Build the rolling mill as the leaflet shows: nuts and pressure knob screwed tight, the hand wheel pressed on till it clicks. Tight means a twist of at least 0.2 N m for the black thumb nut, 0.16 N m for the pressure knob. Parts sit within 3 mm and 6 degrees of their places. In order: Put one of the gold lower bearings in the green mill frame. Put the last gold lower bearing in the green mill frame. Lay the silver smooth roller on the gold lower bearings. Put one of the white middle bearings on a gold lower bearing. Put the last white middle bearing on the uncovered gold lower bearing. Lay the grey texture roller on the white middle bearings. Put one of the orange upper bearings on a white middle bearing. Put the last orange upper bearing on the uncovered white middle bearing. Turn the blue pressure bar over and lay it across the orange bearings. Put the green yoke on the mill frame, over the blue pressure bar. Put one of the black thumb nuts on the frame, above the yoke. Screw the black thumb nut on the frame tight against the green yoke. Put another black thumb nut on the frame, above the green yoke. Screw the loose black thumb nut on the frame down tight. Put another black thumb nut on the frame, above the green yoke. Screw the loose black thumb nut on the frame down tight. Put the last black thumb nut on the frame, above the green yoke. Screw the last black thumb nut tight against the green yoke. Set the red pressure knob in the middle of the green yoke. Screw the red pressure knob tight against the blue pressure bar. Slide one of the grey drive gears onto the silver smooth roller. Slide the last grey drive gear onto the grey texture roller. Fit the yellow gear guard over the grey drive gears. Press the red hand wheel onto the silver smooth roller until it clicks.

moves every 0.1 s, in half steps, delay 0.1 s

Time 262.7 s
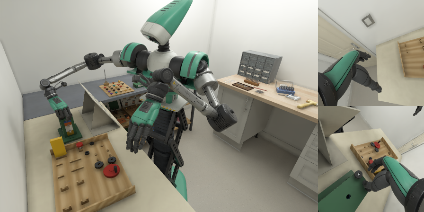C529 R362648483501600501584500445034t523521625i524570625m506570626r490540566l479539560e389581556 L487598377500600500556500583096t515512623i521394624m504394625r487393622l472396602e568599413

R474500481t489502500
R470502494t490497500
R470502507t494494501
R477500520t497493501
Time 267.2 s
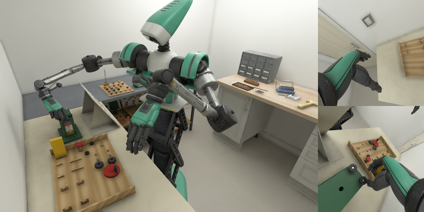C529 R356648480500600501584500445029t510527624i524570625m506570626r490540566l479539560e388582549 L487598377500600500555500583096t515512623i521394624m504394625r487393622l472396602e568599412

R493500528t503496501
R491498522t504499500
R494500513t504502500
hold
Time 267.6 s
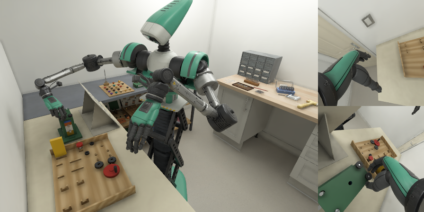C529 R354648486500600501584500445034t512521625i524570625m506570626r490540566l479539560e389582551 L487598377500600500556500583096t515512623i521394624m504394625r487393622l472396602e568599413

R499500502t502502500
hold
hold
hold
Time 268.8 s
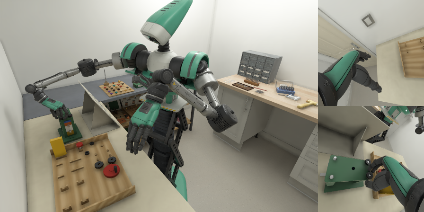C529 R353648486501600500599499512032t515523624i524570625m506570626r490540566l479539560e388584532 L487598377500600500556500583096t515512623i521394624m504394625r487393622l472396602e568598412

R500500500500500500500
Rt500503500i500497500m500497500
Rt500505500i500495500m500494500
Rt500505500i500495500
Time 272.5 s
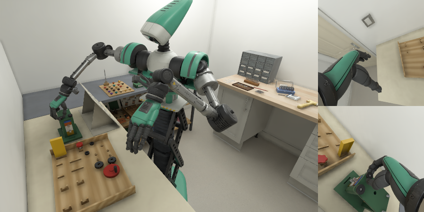C529 R354649486501600500437501422017t514531624i524562625m508563625r490543556l478542551e398568578 L487598377500600500556500583096t515512623i521394624m504394625r487393622l472396602e568599413

Rt503525490i498488496m499487494
hold
R497498501
hold
Rt504527489i497487495m499486494l500500501
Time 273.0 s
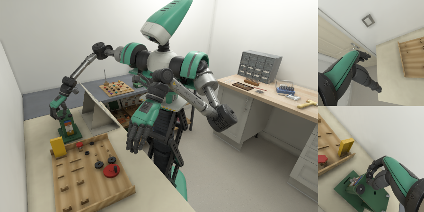C529 R354649486501600500437501422017t515531624i525562625m507563625r490543556l478542550e398568578 L487598377500600500556500583096t515512623i521394624m504394625r487393622l472396602e568599413

Rt504530487i497485494m499485493
Rt505534485i496484494m498483492
Rt504535483i496483493m498482491
Rm499483492
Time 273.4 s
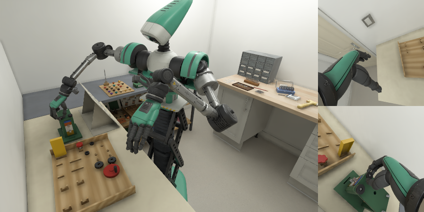C529 R354649486501600500437501422016t516531624i524562625m505562625r490543556l478542551e398568578 L487598377500600500556500583096t515512623i521394624m504394625r487393622l472396602e568599413

R499498502500518500500
R500498500500548500500
R498498499500572500500t502531487i498483494m500485493
R498498499500586500500t501526490i498486495m500487494
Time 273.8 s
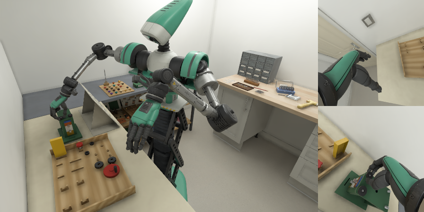C529 R354649486501600500422501438016t516531624i523563625m505562625r490543556l478542551e398569578 L487598377500600500555500583096t515512623i521394624m504394625r487393622l472396602e568599413

R498498499501594503500t502530487i498484494m500486493
R498498499501598503500t502533485i497483494m500484493
R498496499500588500500t503535483i497482493m500483492e475538437
R498496499500554500500
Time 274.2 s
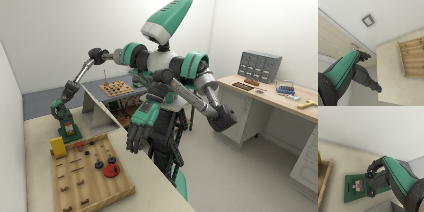C529 R354649486500600500400500500016t513531624i525561625m506563626r490543556l478542551e393576569 L487598377500600500555500583096t515512623i521394624m504394625r487393622l472396602e568599413

R497496501502520501500t507535484i496484494m499482491
R499496502
hold
R499498502501506498500t510536484
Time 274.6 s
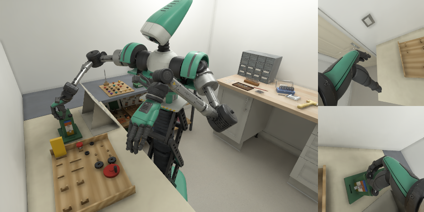C529 R354649485500600500401500515016t511531624i524560625m505563626r490543556l478542551e391578564 L487598377500600500555500583096t515512623i521394624m504394625r487393622l472396602e568599412

R499498502501532498500
R499498502500558500500
R499498502500570500500e488522443
R499498502500570500500t511536483i497484493
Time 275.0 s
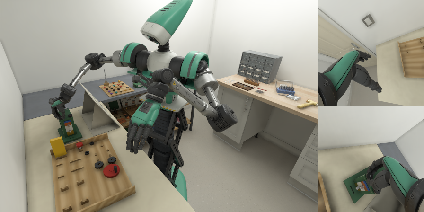C529 R354649485500600500409500542016t510531624i524560625m505563626r490543556l478542551e390581559 L487598377500600500555500583096t515512623i521394624m504394625r487393622l472396602e568599413

R499496502500570500500
R500496504501566498500
R504498506501540498500t511536483i497487494m499479489
hold
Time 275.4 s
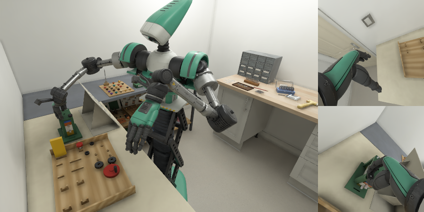C529 R353649485501600500438500578015t510531623i524558624m506565626r490543556l478542551e389586548 L487598377500600500555500583096t515512623i521394624m504394625r487393622l472396602e568598413

R505496504500504500500
hold
Rt513535483i497485494m503481491
Rt510526490i497490496m503485493
Rt503508498i499497499m501496499
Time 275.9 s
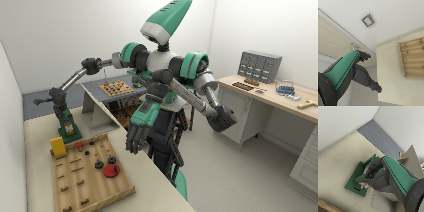C529 R353649485500600500440500580014t512532623i525559624m502563625r490543556l478542551e389586546 L487598377500600500556500583096t515512623i521394624m504394625r487393622l472396602e568598413

R502498505500492500500t499500500i500501500m499500500
R503498504500454500500t500499500i500501500m499501500
R503498504500414500500t500499500i500502500m499502500
R503498504501396498500t500499500i500502500m499503500
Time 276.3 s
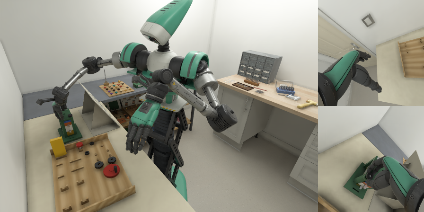C529 R353648485500600500425500566019t512529624i525562625m502564625r490543556l478542551e389585549 L487598377500600500556500583096t515512623i521394624m504394625r487393622l472396602e568598413

R503500504501392498500t500495499i500506500m500506500r500499502l500499501
R503502504498392499500t502495499i499507500m503505500r500498504l500499502
R504502502498390499500t503496500m503503500r500496505l501498505
R504500500501390498500t502499501i500502501m503500500r500498506l501499503
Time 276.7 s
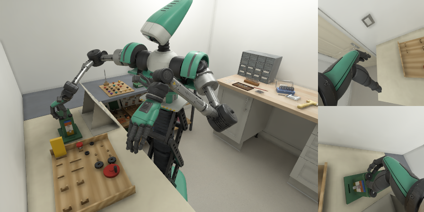C529 R354649486501600501400501497031t513523623i524568625m503570625r490542559l478541553e392577566 L487598377500600500556500583096t515512623i521394624m504394625r487393622l472396602e568598413

R504498500500394500500t501501501i500501501m502500500r500500504l501498505
R504498502498406499500m502500500r500501503
R502498501498418499500t501501500r500500502
R501498498498424499500r500500502l500500502
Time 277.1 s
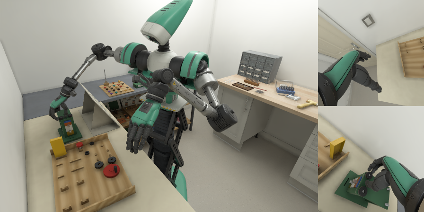C529 R354649486501600502426502433031t514524625i524570626m506570625r490541564l479539558e397569577 L487598377500600500556500583096t515512623i521394624m504394625r487393622l472396602e568599413

R500498500498428499500r500500502
R500498500496430498500
R500498500496430498500
R498498499497428501500
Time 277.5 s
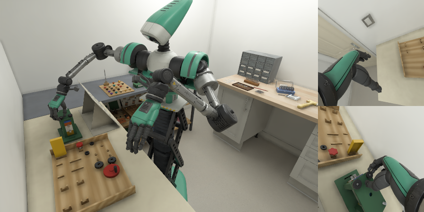C529 R354649486501600502467502406031t515524624i524570626m506570625r490540566l479539560e398568578 L487598377500600500556500583096t515512623i521394624m504394625r487393622l472396602e568598413

R498498499498424499500
R499498497498418499500
R499498497498408499500
R498500499498398499500e471538423
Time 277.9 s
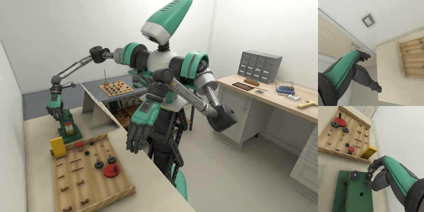C529 R354649486500600501523501403031t515524624i524570626m506570625r490540566l479539560e394573572 L487598377500600500556500583096t515512623i521394624m504394625r487393622l472396602e568598413

R498500499501394498500
R499498497500394500500
R500502500501396498500
R498500499502396501500
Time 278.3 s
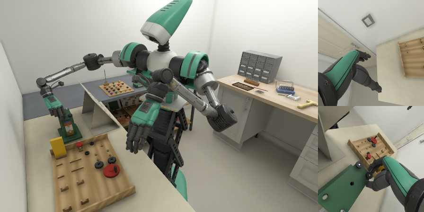C529 R353648486501600499584499445031t515524624i524570626m506570625r490540566l479539560e389581554 L487598377500600500556500583096t515512623i521394624m504394625r487393622l472396602e568598413

R498500499502394501500
R500500500502410501500
R500500500504450500500
hold
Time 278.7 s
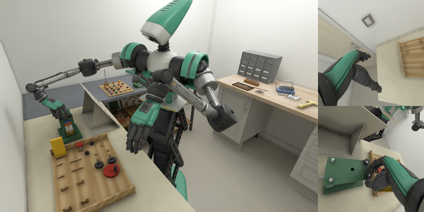C529 R353648486501600499600499509031t515524624i524570626m506570625r490540566l479539560e388585534 L487598377500600500555500583096t515512623i521394624m504394625r487393622l472396602e568598413

R499500502504498502500
hold
Rt500504500i500495500m500495500
Rt500505500i500494500
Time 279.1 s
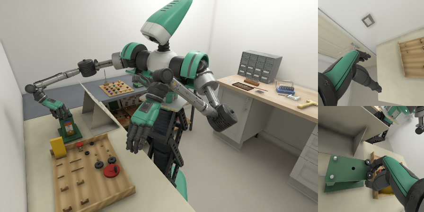C529 R353648486501600501599499512031t515524624i524570626m506570625r490540566l479539560e388585531 L487598377500600500556500583096t515512623i521394624m504394625r487393622l472396602e568598413

Rt500505500i500494500m500495500
Rt500504500i500496500m500499500
Rt500504500i500499499
Rt500503499i499496499m500497499
Rt502517494i498489496m500490496r500500498l500500498
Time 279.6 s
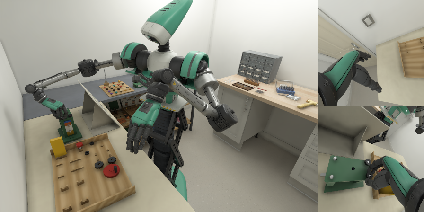C529 R353648486501600501599499512021t515529625i524565626m506566626r490540566l479539560e388585531 L487598377500600500556500583096t515512623i521394624m504394625r487393622l472396602e568598413

Rt503529488i497482494m499483493r500500497l501500497
Rt504534484i497479492m499481491
Rr500500497l501501497
R500498500499514502500r500500497e494494513
R500500500499548502500r500500497l500500498
R499500502499580502500r500500497l500500498
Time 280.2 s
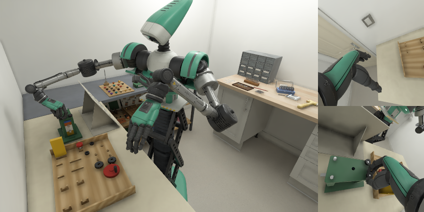C529 R353648486500600501600500508017t516532624i524563625m506564625r490540562l479540555e388584532 L487598377500600500556500583096t515512623i521394624m504394625r487393622l472396602e568598413

R499500502500594500500
R500498500500598500500i496482493m499481491r500501497l500501498
R501498498499598502500t512532485l500501498e514472605
R499498497497584501500t516531485i496485494m498479490
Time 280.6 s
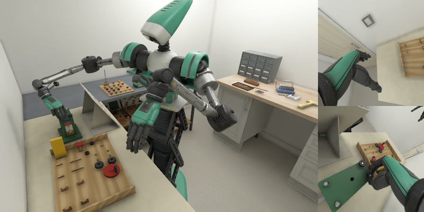C529 R353649487501600502586500449014t506534622i525559625m507566625r490541559l479540553e388583550 L487598377500600500556500583096t515512623i521394624m504394625r487393622l472396602e568599413

R495498496497550501500t520531486i496487495m497478490r499501499l500501499
Rt523532485r499501499l500501499
hold
Rt524532485r500501499
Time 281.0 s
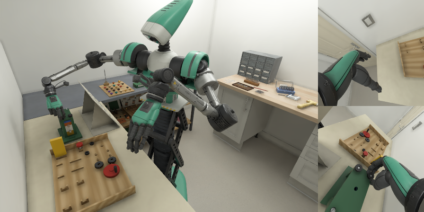C529 R354649487501600502561500421012t503535622i525557624m504566625r490542557l478542551e391579561 L487598377500600500555500583096t515512623i521394624m504394625r487393622l472396602e568598413

Rt515520494i497492497m502487495
R495498496499504502500t502503499i499498499m501498499r500500501
Rt499499500i499500500m500501500r500499501
R495498496t500498500i499501500m500502500
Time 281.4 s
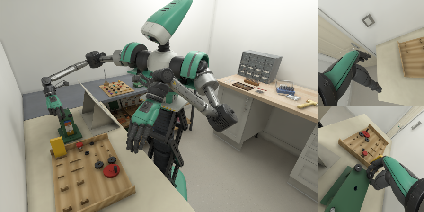C529 R354649487501600501560500420013t503534622i526559625m504566626r490542557l478542551e391579561 L487598377500600500556500583096t515512623i521394624m504394625r487393622l472396602e568598413

R495498496499500502500t501498500i499502500m500502500
Rt501497500i499502500m500502500
Rt504492501i499509500m501506500r500500502l500499502
Rt507492502i499511500m501507499r500499504l500499503
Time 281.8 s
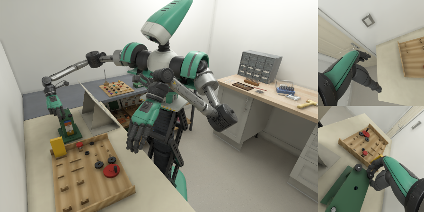C529 R354649487501600501560501420019t503531622i526561625m503569626r490541557l478542551e391579561 L487598377500600500556500583096t515512623i521394624m504394625r487393622l472396602e568598413

Rt509494502i499510500m502504499r500499503l501497504
Rt507498502i498503501m502499500r500499506l501499505
Rt505499501i499499500m502496500l500500503
R504500502m501496500r500500504l500500503
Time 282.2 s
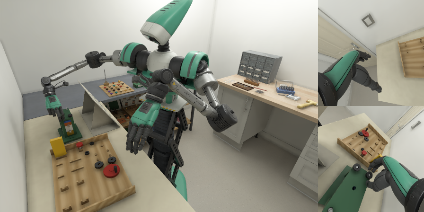C529 R353649486501600501560500420034t513524624i524572626m506573625r490540563l479539556e390579561 L487598377500600500555500583096t515512623i521394624m504394625r487393622l472396602e568598413

hold
Rt501500500r500500501
R500500500l500500501
hold
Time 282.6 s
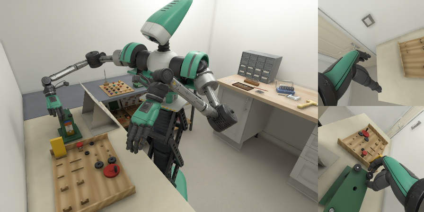C529 R354649486501600501560500420031t515524624i524570625m506570625r490540566l478539558e391579561 L487598377500600500556500583096t515512623i521394624m504394625r487393622l472396602e568598413

Rt500502500m500499500
Rt500505500i500496500m500496500
Rm500496500
Rt500505500m500496500
Rt500504500i500496500m500495500
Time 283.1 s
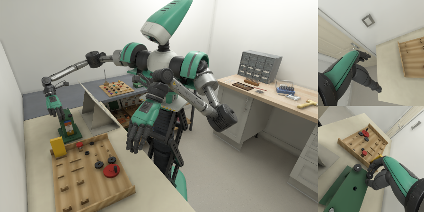C529 R354649486501600501560500420024t515528624i524566625m506567625r490540566l478539559e391579561 L487598377500600500556500583096t515512623i521394624m504394625r487393622l472396602e568598413

Rt500504500m500501500
Rt500499500i500496501m500501500
Rt500505499i499499500m500497499
Rt502519494i498493498m499489497r500500498l501500499
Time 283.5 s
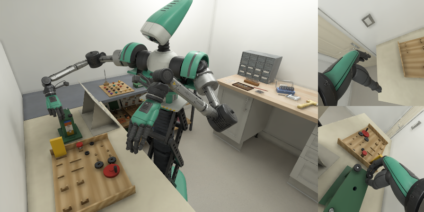C529 R354649486501600501560500420021t515529625i524564626m506567625r490540566l478539559e391579561 L487598377500600500556500583096t515512623i521394624m504394625r487393622l472396602e568598413

R500500500500512500500t503525491i498489496m499487495r500500497l501501497
R500500500500526500500t503525491
R500498500500534500500t503527489i498487495m500487494r500500497l501500498
R500498500500536500500t505530487i498486495m500485494r500500497l500500498
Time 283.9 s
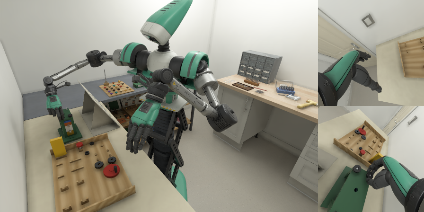C529 R354649487501600501550501414017t514532624i524563625m506565625r490540563l479540556e391578564 L487598377500600500556500583096t515512623i521394624m504394625r487393622l472396602e568598413

R500498500499536502500t507534484i497485494m500483492l500500498
R498498499499536502500t509535484i497484494m499482492r500500497l500500498
R499498497499536502500t510534483m498481491l500501498
R498498499500538500500t512534483i497485494r500501497l500501498
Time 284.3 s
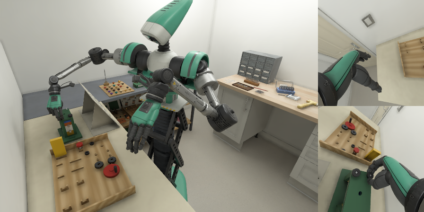C529 R354649487501600501527501404016t509533624i524561625m507565625r490540559l479540554e393575570 L487598377500600500556500583096t515512623i521394624m504394625r487393622l472396602e568598413

R496498498500538500500
R495498497499538502500t516534484l500501498
R495498497499538502500m501480491r499501499
R496498500499538502500t519535484m501480491
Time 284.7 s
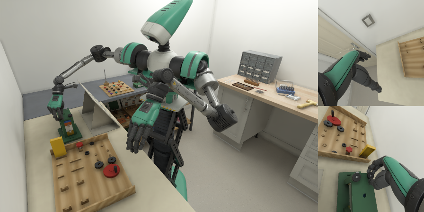C529 R355649487501600501501501400014t506534623i525560624m504565625r490541557l478542552e395572574 L487598377500600500556500583096t515512623i521394624m504394625r487393622l472396602e568598413

R498498499502536501500
R502498501502536501500t519534483i496484493m498483492r500502499
R502498501500526500500
Rt520535483i495483493m499483492
